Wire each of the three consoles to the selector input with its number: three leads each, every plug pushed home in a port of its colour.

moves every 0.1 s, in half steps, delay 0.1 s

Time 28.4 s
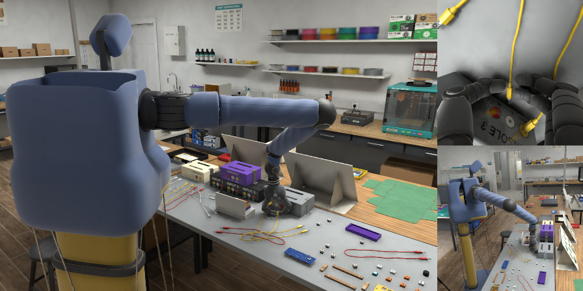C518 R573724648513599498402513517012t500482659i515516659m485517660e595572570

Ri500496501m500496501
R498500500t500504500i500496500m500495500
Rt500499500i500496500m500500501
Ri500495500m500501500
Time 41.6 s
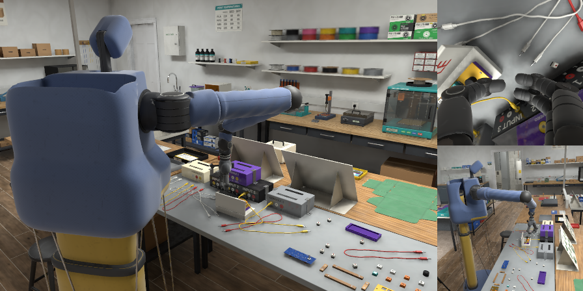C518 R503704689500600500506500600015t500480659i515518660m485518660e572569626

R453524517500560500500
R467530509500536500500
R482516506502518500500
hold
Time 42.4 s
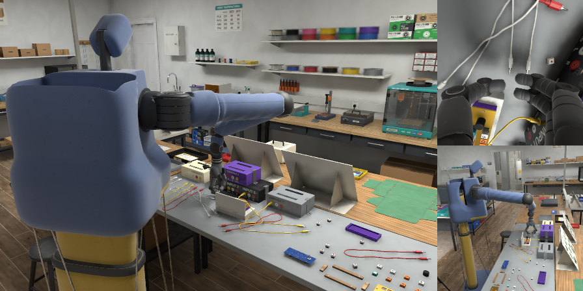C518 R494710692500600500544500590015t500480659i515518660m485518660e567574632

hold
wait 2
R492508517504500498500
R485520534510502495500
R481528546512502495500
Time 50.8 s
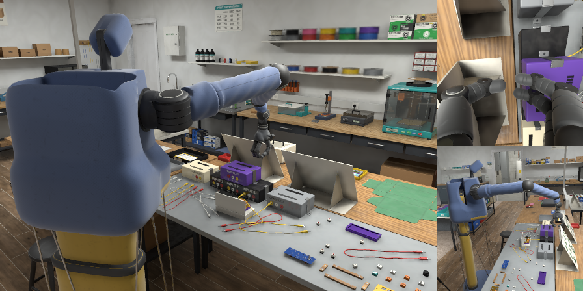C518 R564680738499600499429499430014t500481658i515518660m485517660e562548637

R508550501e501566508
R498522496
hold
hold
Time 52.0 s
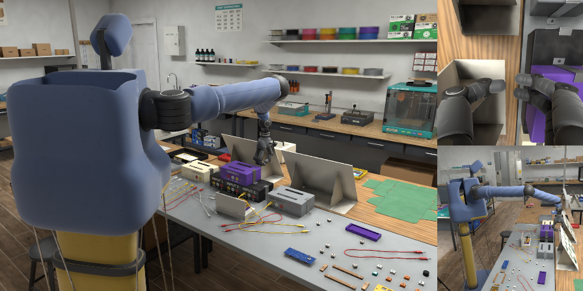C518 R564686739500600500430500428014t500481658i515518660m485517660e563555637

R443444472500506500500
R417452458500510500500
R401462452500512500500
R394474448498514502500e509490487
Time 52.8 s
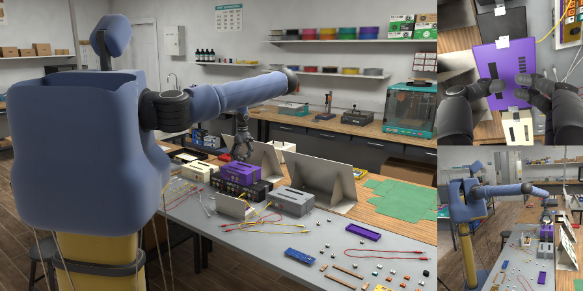C518 R526674720500600501418501442014t500481658i515518660m485517660e570548628

R392510447498516502500e493514513
R392514449498516502500e488514519
R392522449498516500500e481520528
R394530448498514500500e479528530
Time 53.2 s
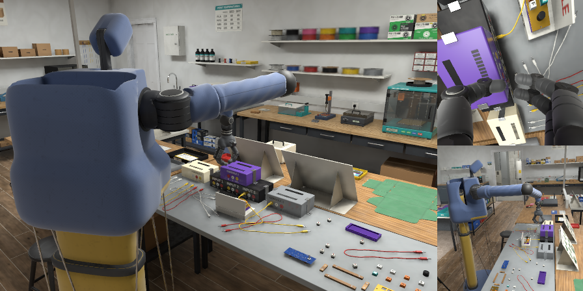C518 R503678708501600501412501453014t500481658i515518660m485517660e567551632

R399536452498514502500e479532530
R403544454498514502500e477540532
R409556455500512502500e471546535
R415568456500510502500e469550535
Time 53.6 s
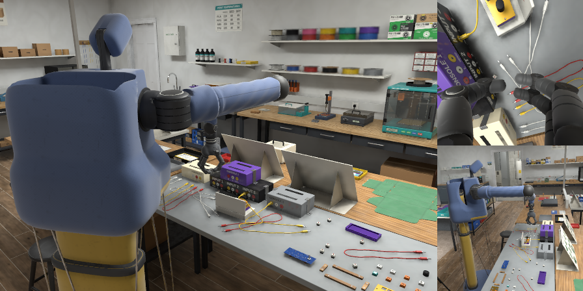C518 R482688698500600500407500462014t500481658i515518660m485517660e561559640

R430580465500508502500
R445588473500506500500
R468578483
R485558491
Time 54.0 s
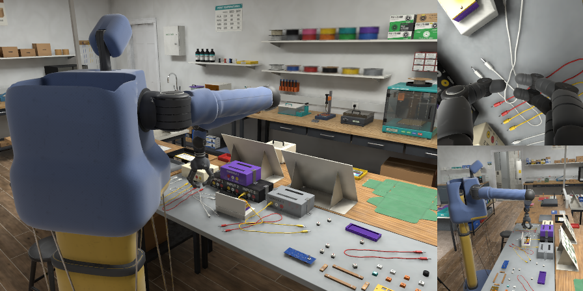C518 R470706693501600500406501467014t500481658i515518660m485517660e554571647

R495530494
R498508496
hold
hold
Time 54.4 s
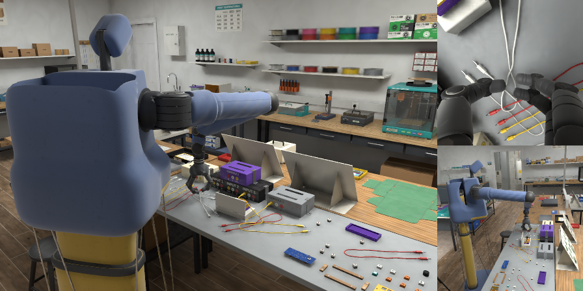C518 R469711692500600500406500467014t500481658i515518660m485517660e553575647

R502496502500514502500e507496493
R508494503500532502500
R512496503500552502500
R514498501500568502500
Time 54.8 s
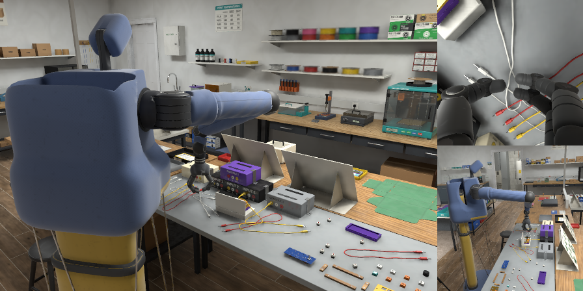C518 R471710693499600500401499489014t500481658i515518660m485517660e555575645

R514498503500576502500
R514500503500578502500e516516480
R514502503500580502500
R515500505502580502500
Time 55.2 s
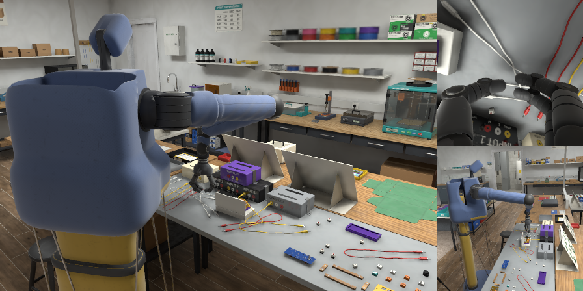C518 R475711694498600501412497547014t500481658i515518660m485517660e559579640

R512502503502578502500
R512502503502578502500e514518480
R515504505502578500500e511516485
R512506503502578500500e509522485
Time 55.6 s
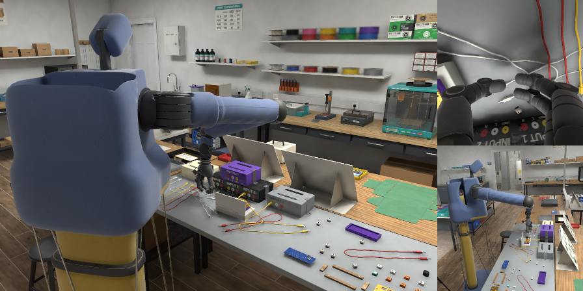C518 R478712695498600504454496589014t500481658i515518660m485517660e562584636

R512506503502578502500e507524485
R514506503504578500500e507518487
R514512501504578500500e503522490
R512514503502574500500
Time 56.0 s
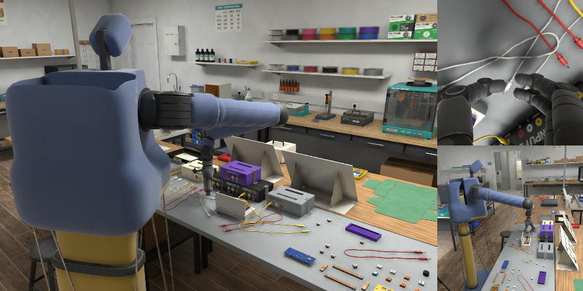C518 R482714696501600506513494599014t500481658i515518660m485517660e563588634

R510520503502554500500
R506526501502534498500
R502526502502516498500
R500524498
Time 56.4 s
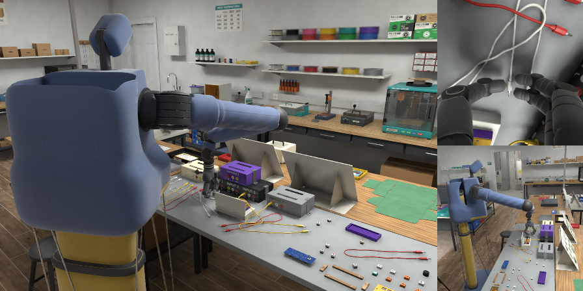C518 R484720697503600506541493591014t500481658i515518660m485517660e562593634

R498522498500500500500
R498520498
R498512498
hold
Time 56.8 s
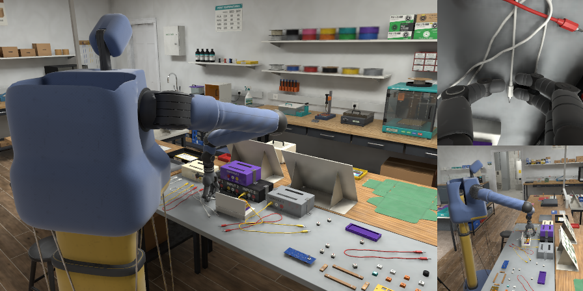C518 R484724697503600506541493591014t500481658i515518660m485517660e561595633

hold
Rm500501501
hold
hold
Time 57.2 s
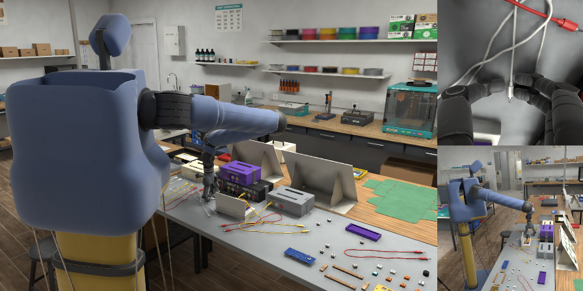C518 R484724697504600507541492591014t500481658i515518660m485517660e561596633

R498500498t500502500i500498500m500500501
Rt500505500i500495500m500496501
Ri500495500
R496500496t500504500i500495500m500496500
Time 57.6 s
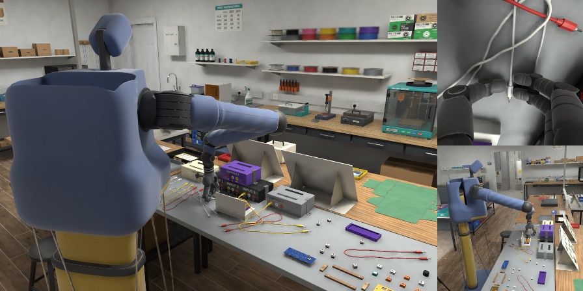C518 R484724697504600507541492591007t500485658i515514660m485514660e561595633

Rt500504500i500495500m500495500
Rt500499500i500495500m500501500
Ri500495500
Ri500494499m500502500
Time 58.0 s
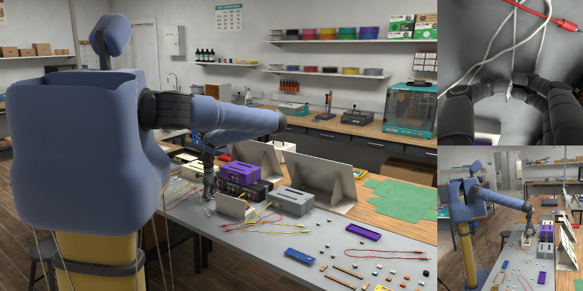C518 R484724697503600507541493591004t500485659i515509661m485513659e561595633

Ri500494500
Rt500501500i500499500
Rt500503499i500499499m500499500
Rt500504498i500499498m500498500
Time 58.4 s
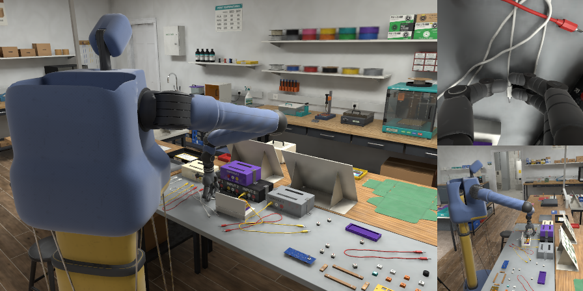C518 R484724697503600507541493591003t500484659i515506661m485513659e561596633

hold
R498496498e502494500
R498490496t500503499
R498484498
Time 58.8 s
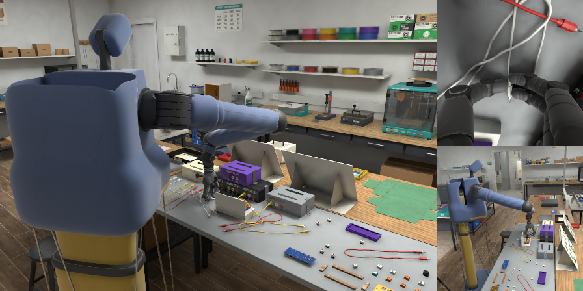C518 R484723697503600506541493591002t500485658i515506660m485514660e561594634

R498480498t500502499
R498476498
R498476498
R498482498
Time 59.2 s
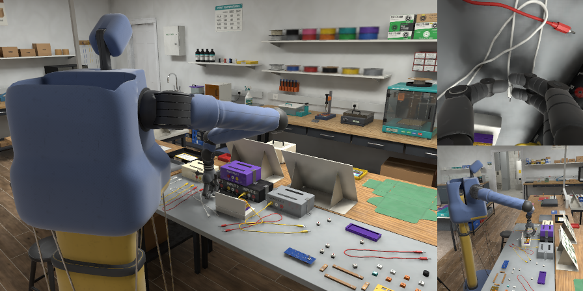C518 R484719697503600506541493591002t500486658i515506660m485514660e562592633

hold
hold
hold
R502474496
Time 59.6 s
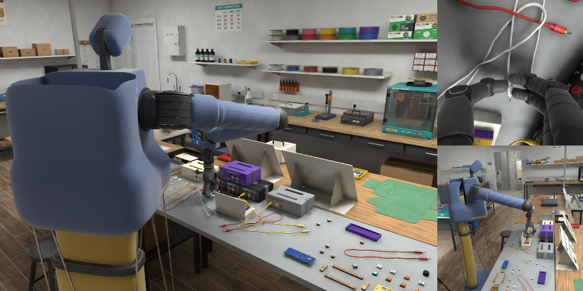C518 R484719697503600506541493591002t500486658i515506660m485514660e562592633

R507448491500498500500
R528430477502490500500e535454468
R549422463504482498500
R567430451504472496500
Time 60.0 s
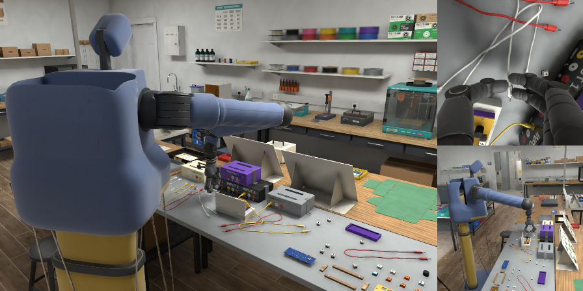C518 R491705693503600508534491593002t500486658i515506660m485514660e570583626

R581444444504464496500
R589458443504458496500
R590470441506454497500t500503499e564474375
R590482439506454497500i500498499e561478365
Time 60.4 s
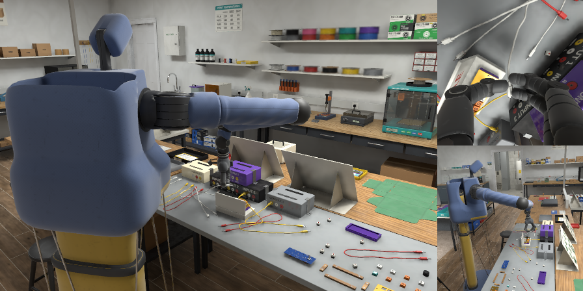C518 R510696680503599513504487599002t500486658i515506660m485514660e584576602

R592488436508454497500m500497499e554480356
R594494438508454499500i500497499e545482351
R594502438508452499500
R594512438508452499500
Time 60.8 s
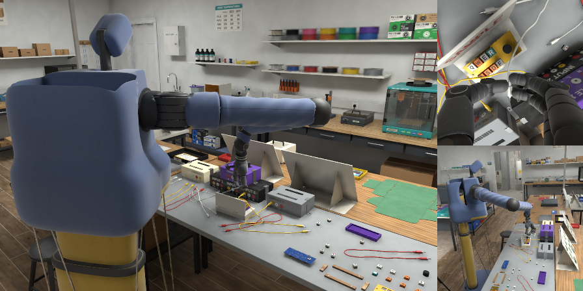C518 R531695667498598519468481593002t500486659i515507660m485514661e594572571

R595520442508456501500t500503498
R593530446508458501500
R589540449506460501500
R582556460506468501500
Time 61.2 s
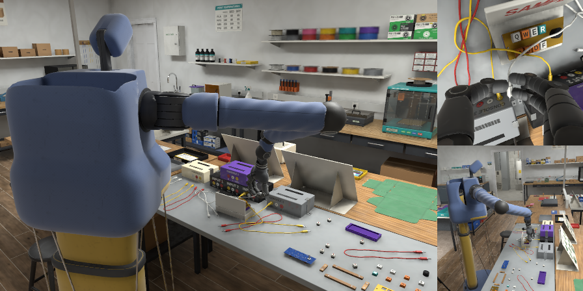C518 R551702655490597522441476577002t500486658i515506661m485514661e597571546

R569568471506478501500
R545564483502488500500
R521552494e500510518
R506528499e500504516
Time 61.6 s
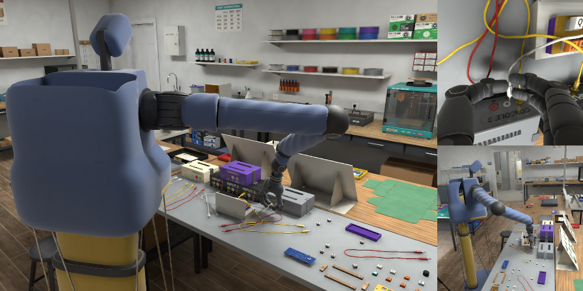C518 R562716651486596522433474570002t500486658i515506661m485514661e597573544

R500504500502500500500
Rt500503499
Rt500502499i500498499m500498499
R498498496
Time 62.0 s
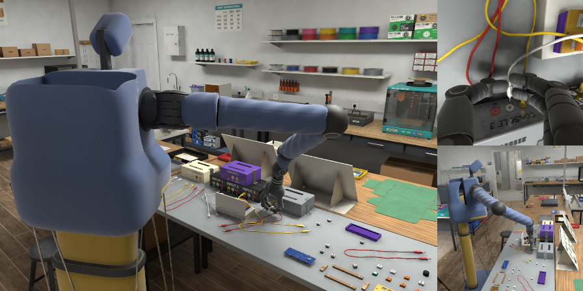C518 R563717651486596523433474569002t500486659i515506661m485514661e597573544

hold
hold
hold
hold
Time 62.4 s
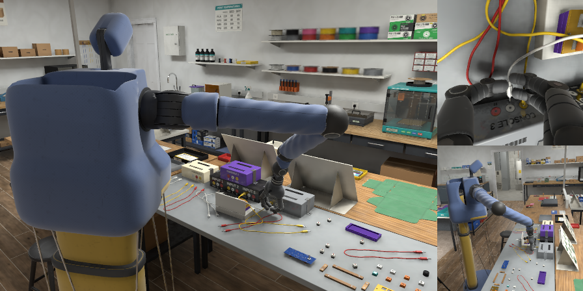C518 R563718651486596523433474569002t500486659i515507661m485514661e596573544

hold
hold
hold
hold
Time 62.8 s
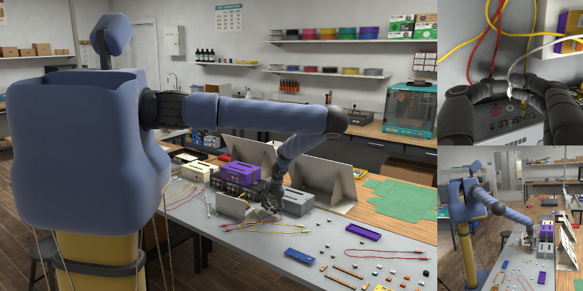C518 R563718651486596523433474569002t500486659i515507661m485514661e596573544

hold
R503496506502500498500
R509494513
R509496513
R507496509
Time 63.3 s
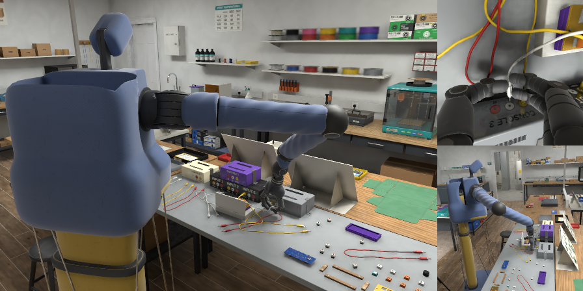C518 R564717654487596524433474569002t500486659i515507661m485514661e596573545

R507496505
R505496506
R503496506
R502496504
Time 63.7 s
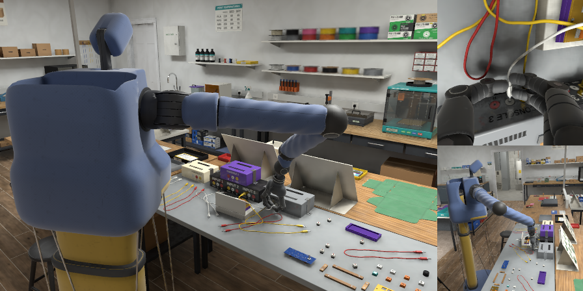C518 R566717655487596524433474569002t500486659i515507661m485514661e596573546

hold
hold
hold
hold
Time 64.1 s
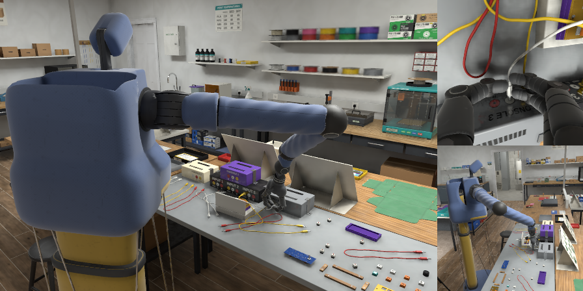C518 R566717656487596524433474569002t500486659i515507661m485513660e596573546

hold
Rt500503499
R498498500i500497498
R498496500t500507496i500494496m500494497
R500494500t500512493i500490494m500490495
R502494502t500517489i500486491m500486492
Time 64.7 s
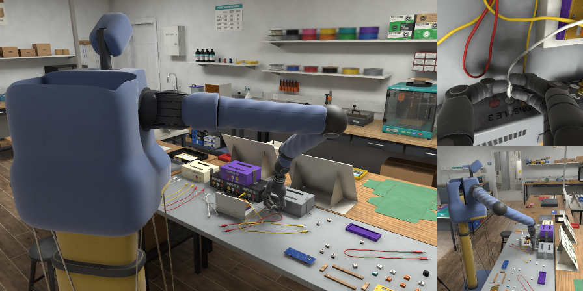C518 R566717656487596524433474569001t500486659i515506660m485513660e596573546

Rt500517489m500485492
R503496506t500517489i500487492
R507496509i500487492
R509496511
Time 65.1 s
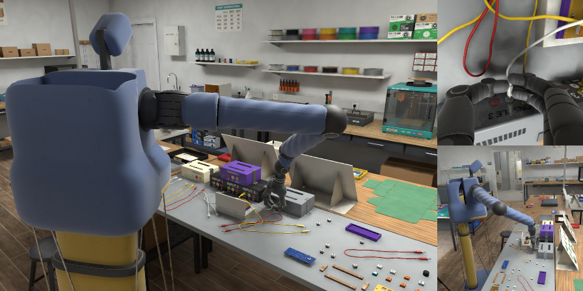C518 R567717656487596524433474569000t500487659i515504660m485514661e596573547

R509496511t500517488m500484491
R509496511
hold
R505496508
